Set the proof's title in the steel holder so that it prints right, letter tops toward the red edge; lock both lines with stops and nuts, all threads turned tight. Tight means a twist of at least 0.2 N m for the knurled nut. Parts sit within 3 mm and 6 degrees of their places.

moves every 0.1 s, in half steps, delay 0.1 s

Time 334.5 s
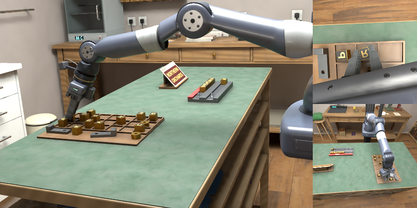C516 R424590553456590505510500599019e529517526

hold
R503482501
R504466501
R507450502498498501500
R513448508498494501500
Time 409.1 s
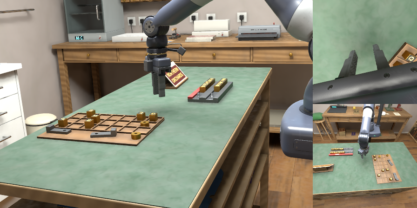C516 R495581573498600499539500408036e557476537

R395500418501542502500
R396500419499542503500
R395500418499544503500
R398500419501542504500
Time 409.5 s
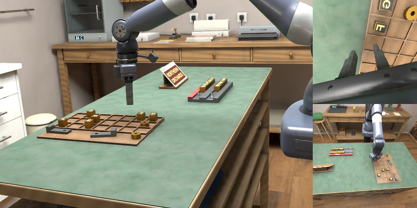C516 R471581554497600500508500400036e545484528

R404500423501540504500
R410500429499538503500
R430506446499530503500
R448512461501520502500
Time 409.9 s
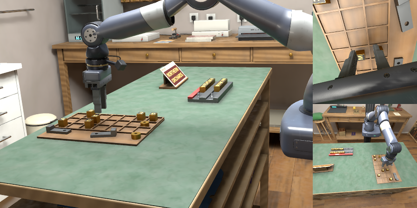C516 R450582538496600501478500402036e533498519

R474510479501512502500
R488506489
R497500499
hold
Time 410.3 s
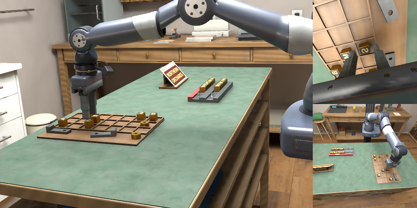C516 R445584533495600502471501404036e529508516

hold
hold
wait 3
R503498503
hold
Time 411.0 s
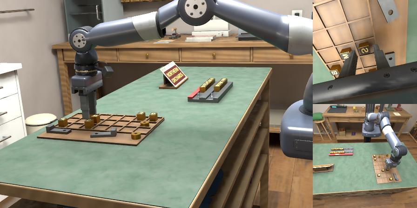C516 R445584534495600502471500404036e529508516

hold
hold
R502502499
R501508502501502502500
R501514502
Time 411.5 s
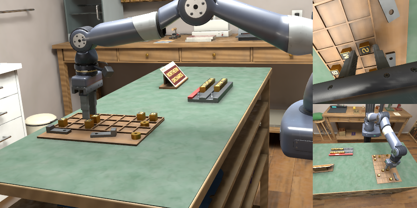C516 R445585534495600502471500404036e529508516

R503518501
R503518501
R503516501
R503510501
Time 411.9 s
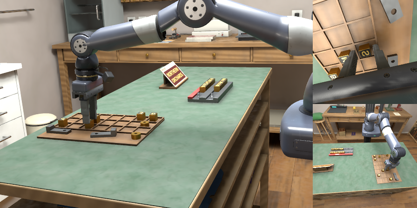C516 R445588534494600502470500405036e528509516

R503504501
hold
R502498499498500501464
hold
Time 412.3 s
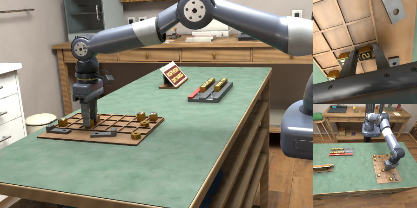C516 R445590534494600502470500405036e528510517

R503498501500500500500
hold
hold
hold
R502484499
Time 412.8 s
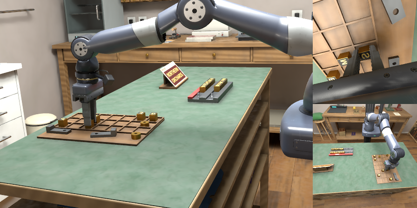C516 R445590534494600502470500405023e528510517

R503466501
R505448502
R513444508500504500500
R537460527500516500500
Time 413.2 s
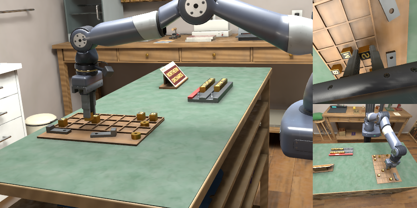C516 R445583534494600502470500405023e529507517

R563478548500528500500
R587492563500538500500
R604496574500544500500
R610496580500546500500
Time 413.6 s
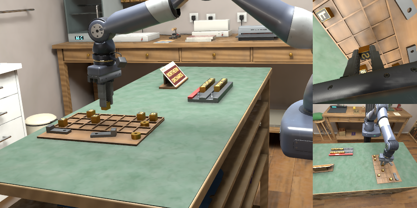C516 R460579546495600503449500414023e537492521

R610496579500546500500
R609498577500546500500
R614498579501548497500
R612498580501548497500
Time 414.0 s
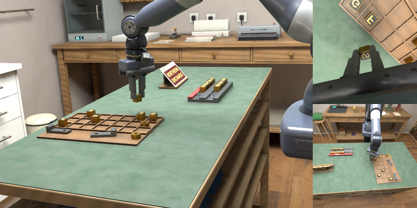C516 R487579565496600505419500441023e553476530

R610498579500548500500
R610498580500548500500
R607496577500546500500
R610498579502548499500
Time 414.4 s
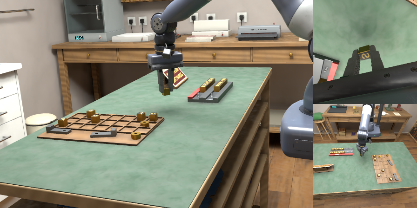C516 R507579580498600506405500469023e562471536

R610498579502548499500
R610498580499548498500
R610498579499546498500
R601500571502542499500
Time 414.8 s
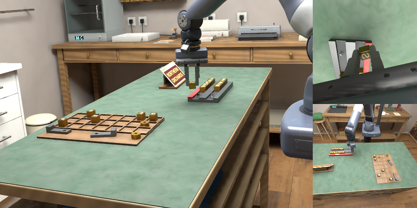C516 R531579598500600506400500505023e573468544

R592500565502540499500
R575504552500532500500
R555508536500524500500
R531506521502514499500
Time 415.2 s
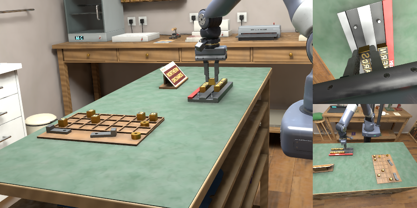C516 R549580611501600506405500532023e582469551

R514504510
hold
R502500499500500500500
hold
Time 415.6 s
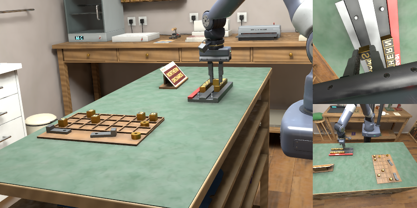C516 R552581613502600506407500536023e583469553

hold
hold
hold
R499498496
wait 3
R499504498500502500500
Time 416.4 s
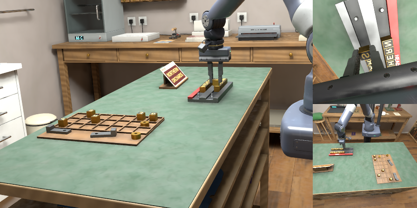C516 R552581613502600506407500536023e583469553

R499508498
R500514500
R501518502
R503520501
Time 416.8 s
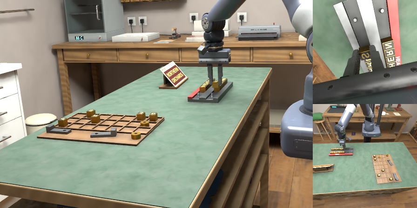C516 R552583613502600506407500536023e583470553

R503516501
R503512501
R503510501
R503508501
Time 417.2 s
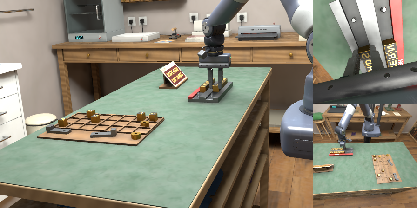C516 R552587614502600506407500537023e582472555

R500504500
R500500500
hold
hold
R501500497500500500510
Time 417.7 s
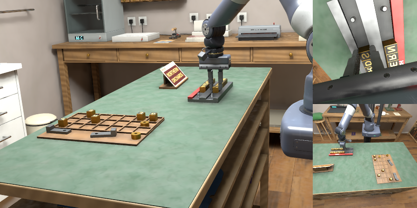C516 R552588614502600506407500536023e581473556

hold
hold
hold
R502492499
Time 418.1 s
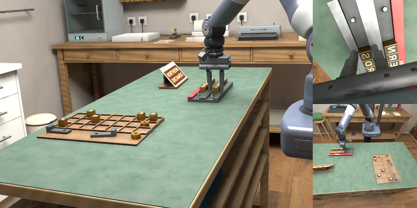C516 R552588614502600506407500536033e581473556

R502478499
R497466497500498500500
R492462490500496500503
R475472471500486500500
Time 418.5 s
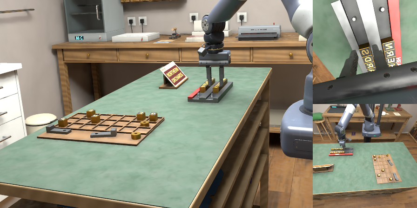C516 R551584613502600506407500536034e582471554

R453486444498470501500
R433496422498456501500
R420498409498450501500
R415500402498448501500
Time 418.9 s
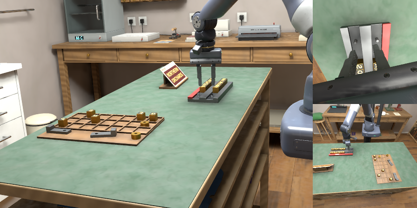C516 R540581600501600506401500511036e579468547

R415500400498446501500
R415498400498446501500
R415498400497446499500
R415498402497446499500
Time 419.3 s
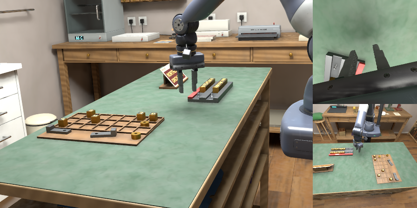C516 R518581576499600504406501465036e568466535

R415500402496446501500
R415500400496446501500
R413500401497446499500
R415500402497446499500
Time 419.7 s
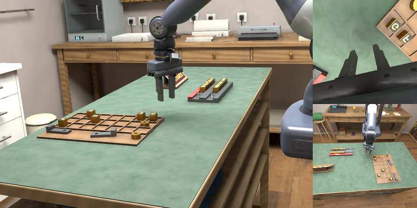C516 R502581557498600502424500435036e561468527

R415500400497444499500
R416498404498446501500
R416498404498448501500
R418500403497448499500
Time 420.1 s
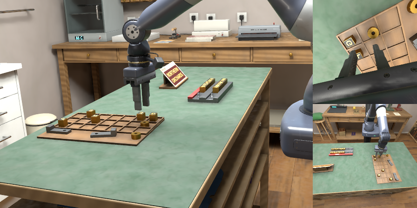C516 R483581535499600501457500410036e551473518

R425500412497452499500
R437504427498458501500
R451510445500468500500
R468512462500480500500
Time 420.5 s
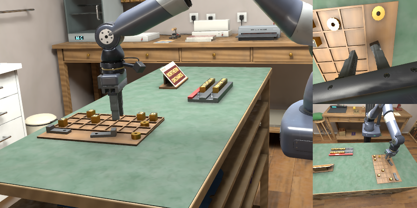C516 R466582516501600500492500400036e540484507

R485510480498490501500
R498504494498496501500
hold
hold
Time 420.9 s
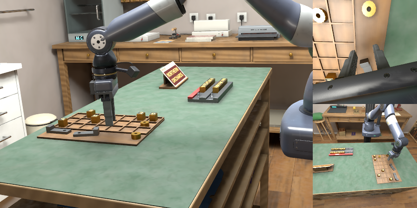C516 R463584513501600500498500400036e538487506

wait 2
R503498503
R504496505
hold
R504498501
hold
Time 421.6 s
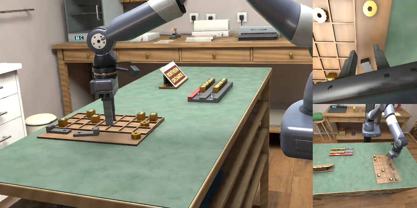C516 R464584514500600500497500400036e538486507

R502498499
R494498502
R485498505
R470498510501498502500
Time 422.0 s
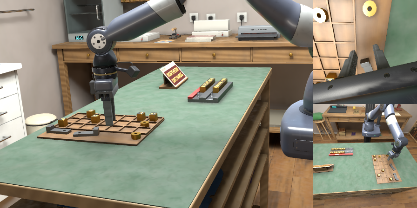C516 R463584513500600500497500400036e538487506

R455498516
R455498516
R462500513500498500500
R475498508
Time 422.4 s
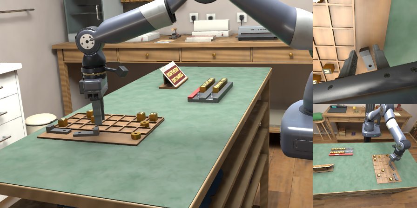C516 R453584516500600500498500400036e532498508

R489498504
hold
hold
hold
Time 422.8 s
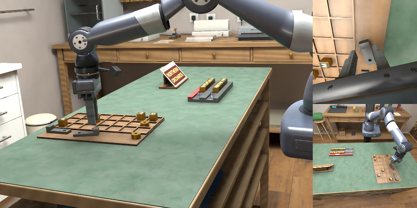C516 R451584517500600500499500400036e531500508

hold
R500502500
R500508500
R502518499
R503522501
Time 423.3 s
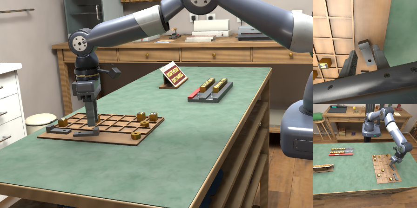C516 R450586517500600500499500400036e530501508

R503520501
R503516501501498502500
R503510501
R502504499500500500500
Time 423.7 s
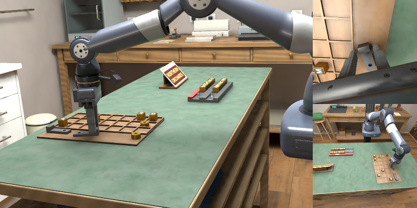C516 R450590517500600500500500400036e530503508

hold
R503500501
hold
R503498501500500500464
hold
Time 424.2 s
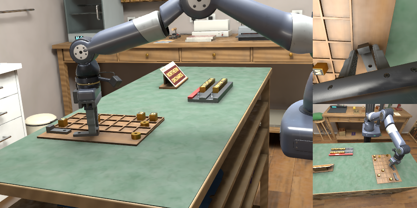C516 R450590517500600500500500400036e529503508

hold
hold
hold
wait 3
R503482501
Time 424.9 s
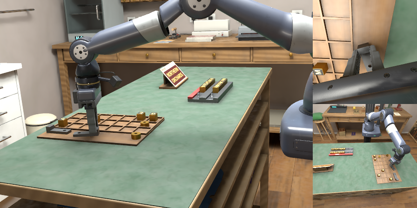C516 R450590517500600500500500400023e529503508

R503466501
R506448504
R512442511500496500500
R530458532500488500500
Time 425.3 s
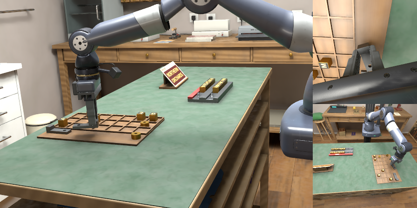C516 R451583518500600500500500400023e531500508

R551480554500480500500
R571492577500474500500
R586494591500468500500
R590496596500466500500
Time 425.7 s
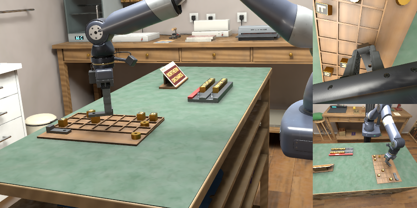C516 R463579531500600501517501401023e537489514

R590498596500464500500
R590498596500464500500
R588496595500466500500
R588496595500466500500
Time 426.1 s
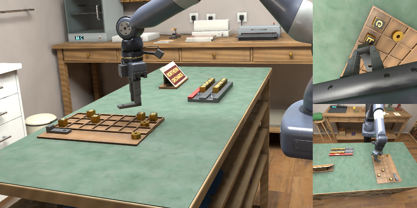C516 R482579552499600500542501409023e548478524

R591498598500464500500
R590498596500464500500
R590498596501464497500
R590496596502464499500
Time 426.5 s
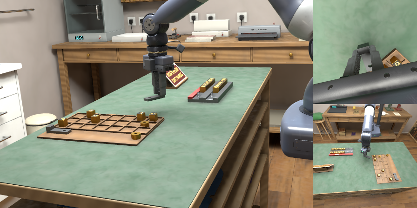C516 R501579573499600500565500424023e558473534

R588496595500466500500
R590498596500466500500
R588498595500466500500
R581498588500466500500
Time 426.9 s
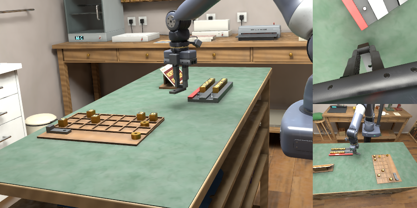C516 R520579594500600500582500443023e568472544

R577500581502468499500
R560504564502476499500
R543506544500484500500
R526508525500490500500
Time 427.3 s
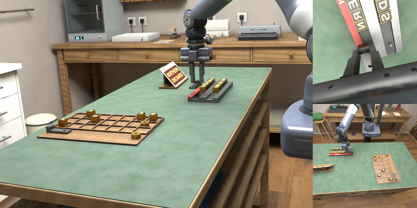C516 R536580611500600500593500462023e576474554

R512506511
hold
hold
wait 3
R499498496
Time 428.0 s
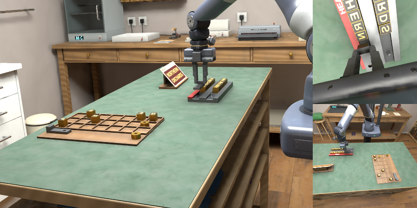C516 R537581613500600501593500464023e576475555

hold
hold
hold
R504502499500498500500
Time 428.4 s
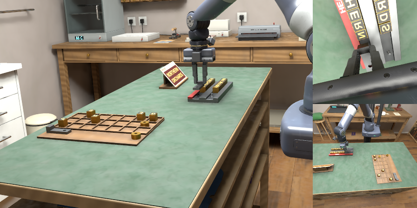C516 R537581613500600501593500464023e576475555

R504508501
R505510502
R503510503
R503508501
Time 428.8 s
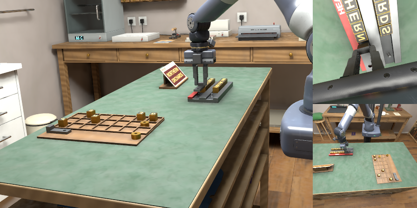C516 R538583613500600500593500464023e576476555

R502506499
R502506499
R502510499
R502510499
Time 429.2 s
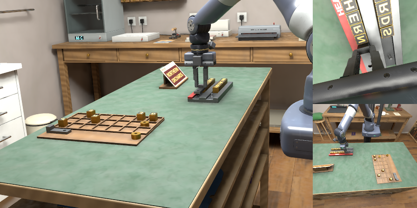C516 R538586613500600500593500464023e575477557

R501510497
R499508498
R499508498
R502504499
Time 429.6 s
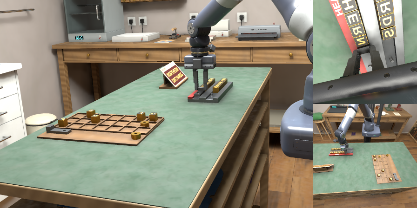C516 R538588613500600501593500464023e575478557

R502502499
hold
hold
R501498497498500501510
